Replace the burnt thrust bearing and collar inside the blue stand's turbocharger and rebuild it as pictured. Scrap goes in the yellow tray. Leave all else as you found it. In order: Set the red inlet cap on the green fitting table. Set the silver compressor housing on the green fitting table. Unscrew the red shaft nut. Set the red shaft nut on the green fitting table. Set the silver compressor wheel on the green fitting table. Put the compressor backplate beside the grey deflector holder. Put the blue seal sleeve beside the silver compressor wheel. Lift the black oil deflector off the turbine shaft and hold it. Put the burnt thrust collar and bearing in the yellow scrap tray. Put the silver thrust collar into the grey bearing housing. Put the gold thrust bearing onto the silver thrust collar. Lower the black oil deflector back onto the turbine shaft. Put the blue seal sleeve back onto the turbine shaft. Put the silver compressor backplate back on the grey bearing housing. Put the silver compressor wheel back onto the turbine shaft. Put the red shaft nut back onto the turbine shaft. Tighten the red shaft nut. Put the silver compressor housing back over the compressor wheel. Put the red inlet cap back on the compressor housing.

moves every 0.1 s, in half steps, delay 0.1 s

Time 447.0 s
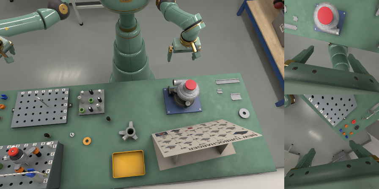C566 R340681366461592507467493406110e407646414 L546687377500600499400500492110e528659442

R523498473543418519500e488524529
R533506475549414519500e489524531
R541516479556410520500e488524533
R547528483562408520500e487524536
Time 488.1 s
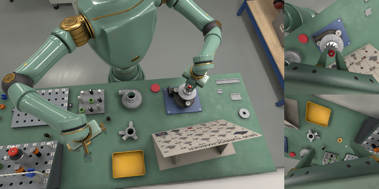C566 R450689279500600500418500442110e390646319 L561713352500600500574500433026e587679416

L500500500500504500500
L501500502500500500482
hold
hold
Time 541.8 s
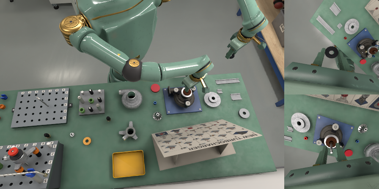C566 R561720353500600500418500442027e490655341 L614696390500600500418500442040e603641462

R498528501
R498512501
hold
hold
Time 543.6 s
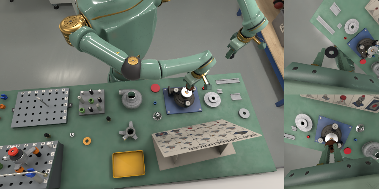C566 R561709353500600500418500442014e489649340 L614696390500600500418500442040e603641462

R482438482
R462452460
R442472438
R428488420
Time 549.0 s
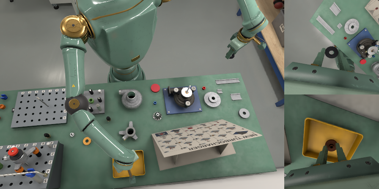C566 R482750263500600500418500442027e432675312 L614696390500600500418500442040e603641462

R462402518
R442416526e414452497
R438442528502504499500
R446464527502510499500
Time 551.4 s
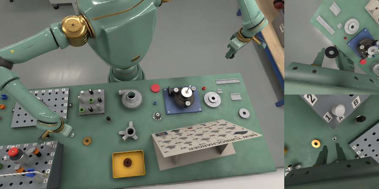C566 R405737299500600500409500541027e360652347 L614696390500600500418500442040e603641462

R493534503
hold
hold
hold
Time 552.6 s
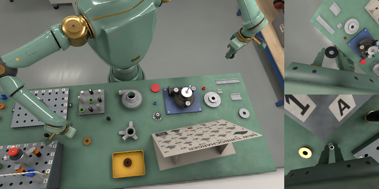C566 R404755300500600500409500541017e364655341 L614696390500600500418500442040e603641462

R500506500
hold
hold
R499498503500500500483
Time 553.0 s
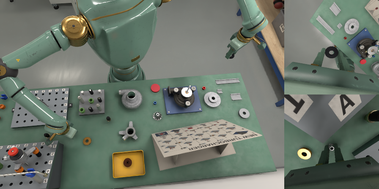C566 R404756300500600500409500541017e364656341 L614696390500600500418500442040e603641462

hold
hold
R500500500
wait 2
R500474500
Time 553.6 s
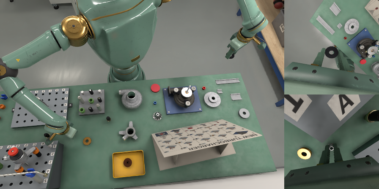C566 R404756301500600500409500541013e364656341 L614696390500600500418500442040e603641462

R500444500
R501414502
R506396504
R513388505
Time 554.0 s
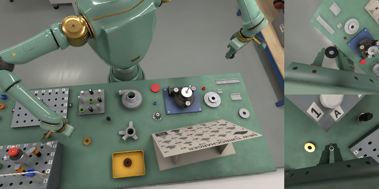C566 R404743300500600500409500541013e361653346 L614696390500600500419500442040e603641462

R523386508e484492528
R536392513
R548398517
R563412522
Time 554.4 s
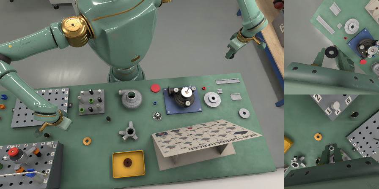C566 R410719303500600500409500541013e358650351 L614696390500600500419500442040e603641462

R573428526502498499500
R581448527502486499500
R585462528500472500500
R593474531500466500500
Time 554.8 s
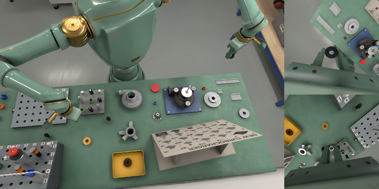C566 R425706308500600500406500535013e361650345 L614696390500600500419500442040e603641462

R603484535502468499500
R610492537502474499500e575512419
R613496538500478500500e585510422
R610496537499478498500
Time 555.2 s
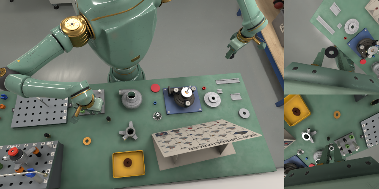C566 R447703315499600500401499514013e374654330 L614696390500600500418500442040e603641462

R609500539501478497500
R611500538501478497500
R610500537500480500500
R610500537500480500500
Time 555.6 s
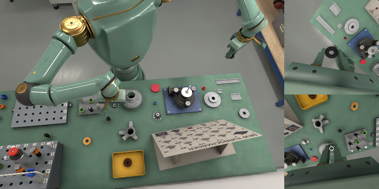C566 R471703323499600500400499498013e396656316 L614696390500600500418500442040e603641462

R611500538499480498500
R611498538501478497500
R610498537501478497500e619508494
R610500537499480498500e616510504
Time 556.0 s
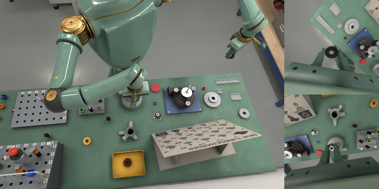C566 R494702331499600500402499483013e423655309 L614696390500600500418500442040e603641462

R610500537499480498500e616510515
R610500537499478498500
R610500537501478497500
R609500537501480497500
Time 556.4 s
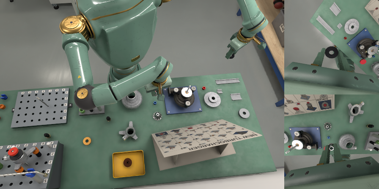C566 R518702339498600500406498467013e448656312 L614696390500600500419500442040e603641462

R609500537499480498500e602512549
R610500537498478496500e600516558
R608502536501480497500e592516566
R592500529501480497500
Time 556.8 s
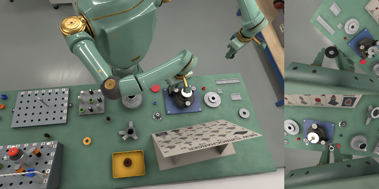C566 R541702347499600500412499453013e471658323 L614696390500600500419500442040e603641462

R577502524499480498500
R561506518498486496500
R549514514498492496500
R532528509
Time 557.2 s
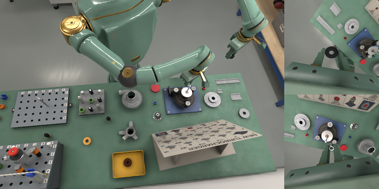C566 R557703353499600500418499443013e486659336 L614696390500600500418500442040e603641462

R519538505
R509528501
hold
R499500498
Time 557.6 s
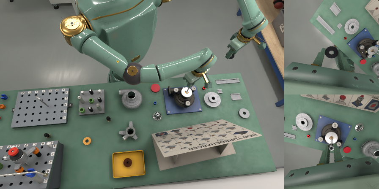C566 R561709354500600500418500442013e490662341 L614696390500600500418500442040e603641462

hold
hold
R499502498
R501506497
R499512498
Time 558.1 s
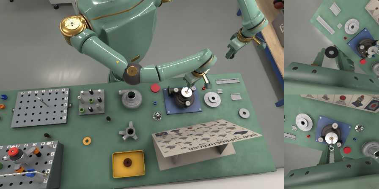C566 R561710353500600500418500442013e490662341 L614696390500600500419500442040e603641462

R500518500
R498536501
R498554501
R499566498
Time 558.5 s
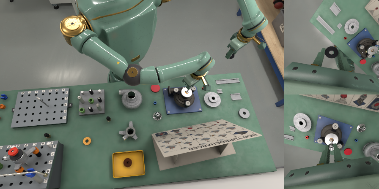C566 R561716353500600500418500442013e490665342 L614696390500600500419500442040e603641462

R500566500500500500500
R498550501
R498532501
R497514499
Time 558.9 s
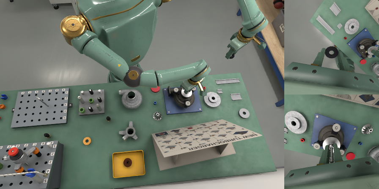C566 R561728353500600500418500442013e489672344 L614696390500600500418500442040e603641462

hold
R499506498
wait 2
R499504498500500500513
R499500498
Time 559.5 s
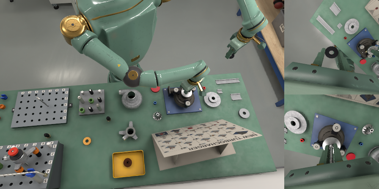C566 R561728353500600500418500442013e489673344 L614696390500600500418500442040e603641462

hold
hold
hold
hold
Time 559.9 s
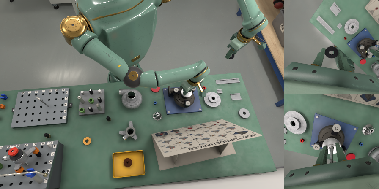C566 R561728353500600500418500442026e489673344 L614696390500600500418500442040e603641462

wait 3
R498498501
hold
hold
R498484501
R498464501
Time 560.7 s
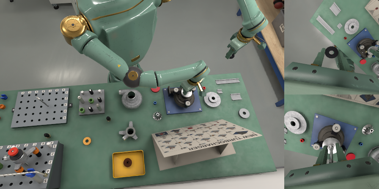C566 R561728353500600500418500442026e489673343 L614696390500600500419500442040e603641462

R498440501
R498424501
R500416500
R496418500501500502532
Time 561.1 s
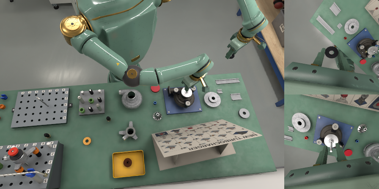C566 R561715353500600500418500442026e489667341 L614696390500600500418500442040e603641462

R477432492
R452450479500500500500
R425472464e437494431
R407490458e419506425
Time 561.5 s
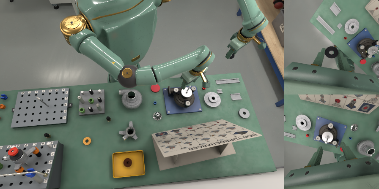C566 R554702350501600500418500442058e486658335 L614696390500600500418500442040e603641462

R399498455e412506428
R397500454e407506437
R395502455
R395502455
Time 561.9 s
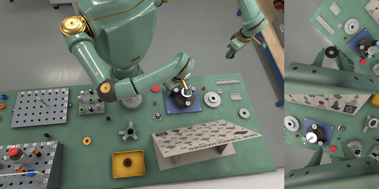C566 R533701340501600500418501442058e467660320 L614696390500600500419500442040e603641462

R397502454
R397502454e398504468
R397500454e395508476
R397502454e396506484
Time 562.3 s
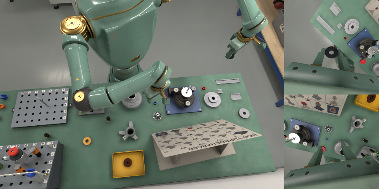C566 R512701330501600500418501442058e445660312 L614696390500600500418500442040e603641462

R397502456e393504492
R397502456e394504500
R397500454e393502508
R395502455e394500516
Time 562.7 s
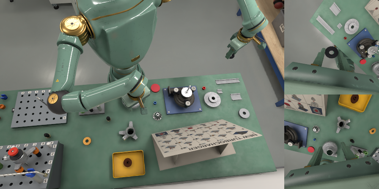C566 R490701321501600500418501442058e423661310 L614696390500600500418500442040e603641462

R395502455e395500524
R397500454
R397502454
R397504454
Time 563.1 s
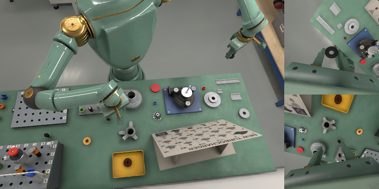C566 R469701311501600500418500442058e400661314 L614696390500600500418500442040e603641462

R395508455
R397516456
R403528458
R410542459
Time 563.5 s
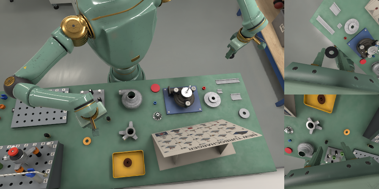C566 R447704301500600500418501442058e381659324 L614696390500600500418500442040e603641462

R417560463
R428576467
R442588474
R456596482
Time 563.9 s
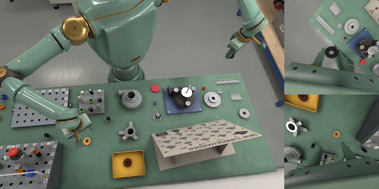C566 R431718293500600501418500442058e371656333 L614696390500600500419500442040e603641462

R471602488
R482602492
R491586495
R497562499
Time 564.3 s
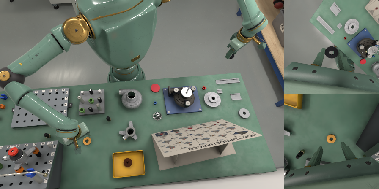C566 R425739291500600501418500442058e371659333 L614696390500600500418500442040e603641462

R501536502
R501512502498500501500
hold
hold
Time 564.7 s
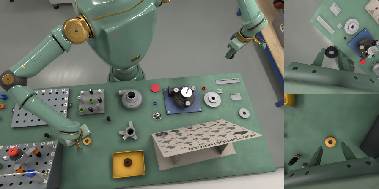C566 R425745291500600500418500442058e372662332 L614696390500600500418500442040e603641462

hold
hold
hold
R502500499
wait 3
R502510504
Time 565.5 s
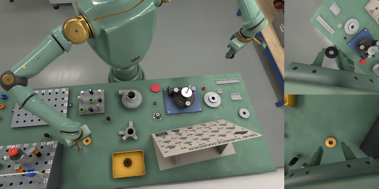C566 R425745291500600500418500442058e372662332 L614696390500600500418500442040e603641462

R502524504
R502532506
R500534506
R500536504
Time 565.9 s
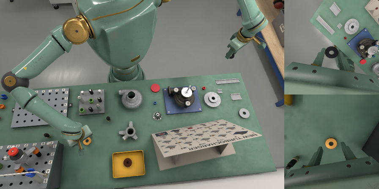C566 R426750291500600500418500442058e373664332 L614696390500600500418500442040e603641462

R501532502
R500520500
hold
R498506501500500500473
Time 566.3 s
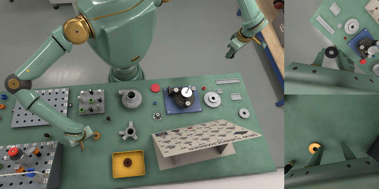C566 R426755292500600500419500442058e375667331 L614696390500600500418500442040e603641462

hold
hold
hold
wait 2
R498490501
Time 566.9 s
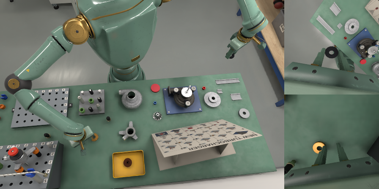C566 R426755292501600500419501442031e375667331 L614696390500600500419500442040e603641462

R502476504499500503527
R519470509
R534476520
R540484524
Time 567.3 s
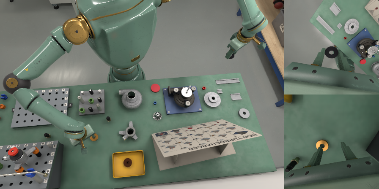C566 R428751293500600500419500442058e374666331 L614696390500600500418500442040e603641462

R535490522
R521496513
hold
hold
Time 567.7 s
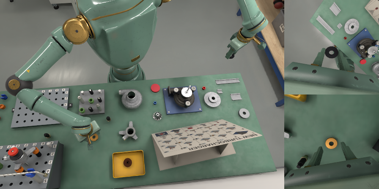C566 R434749297499600500419499442058e376667330 L614696390500600500418500442040e603641462

hold
R503518501
R503536501
R500538500
R500526500
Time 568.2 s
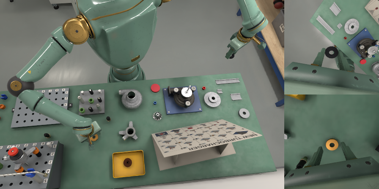C566 R435753297499600500418499442058e377669330 L614696390500600500419500442040e603641462

R498514501
hold
hold
R500498500500500500472
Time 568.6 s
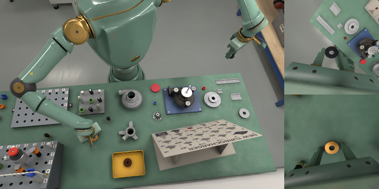C566 R435757297499600500419500442058e378671329 L614696390500600500419500442040e603641462

hold
hold
hold
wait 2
R500474500
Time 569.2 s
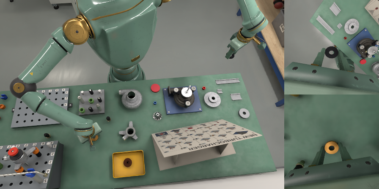C566 R435757297499600500419500442043e378671329 L614696390500600500418500442040e603641462

R500446500
R501416502
R503398503
R510388504
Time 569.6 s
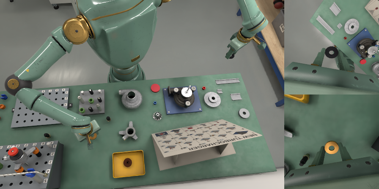C566 R435744297500600499418499442043e375666330 L614696390500600500419500442040e603641462

R519390509502500499500
R530392516
R543398521
R558410526
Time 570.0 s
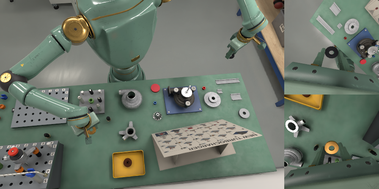C566 R440721299500600500418500442043e374660331 L614696390500600500418500442040e603641462

R573420530
R587438538e566504451
R596454543
R601470545
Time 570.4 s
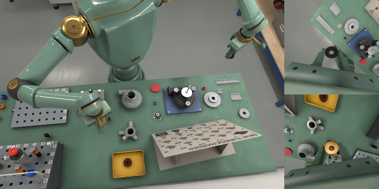C566 R456706306500600500418500442043e383661323 L614696390500600500418500442040e603641462

R603484546
R603492546
R603496546
R603498546
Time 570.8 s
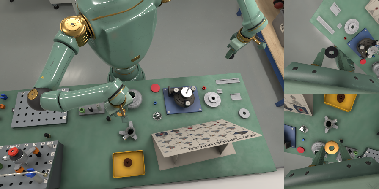C566 R478703316499600500418499442043e404661313 L614696390500600500418500442040e603641462

R606500547e611506485
R604498548e610506494
R603500546e609502502
R603498546e608498510
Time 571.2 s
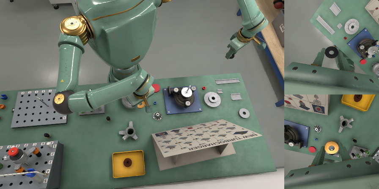C566 R500703326499600500419499442043e428661309 L614696390500600500418500442040e603641462

R603498546e607500518
R603500546
R603500546
R603500546
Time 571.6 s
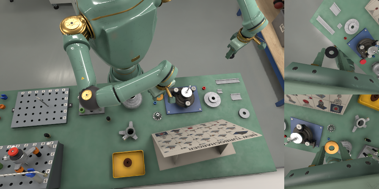C566 R522703335498600500418499442043e451660313 L614696390500600500419500442040e603641462

R603498546e599506552
R603498546
R603500546
R601506545
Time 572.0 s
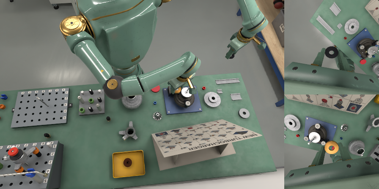C566 R544703345498600500418499442043e473660324 L614696390500600500419500442040e603641462

R593514542
R563528528
R531538513
R510526502
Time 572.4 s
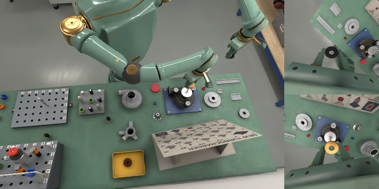C566 R560707353499600500418499442043e489660340 L614696390500600500418500442040e603641462

R500510500
hold
hold
R500504500
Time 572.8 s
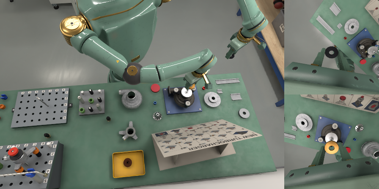C566 R561709353500600500419500442043e490662341 L614696390500600500418500442040e603641462

R500510500
R498514501
R498518501
R498534501
